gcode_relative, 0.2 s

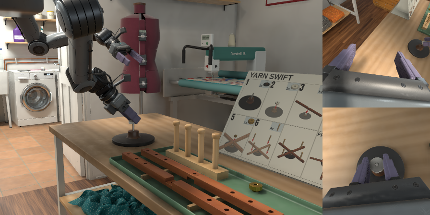R 352 -255 87, 70 0 -71, 0 -100 0, 33. L 538 83 286, 40 -72 -56, -90 -43 -9, 94. Base. Camera -206 -1304 331, 54 83 -17, 84 -54 0

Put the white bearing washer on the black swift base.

T1 G91 G1 X-0.1 Y0.0 Z-4.1 A0.0 B0.0 C0.0 S0.4
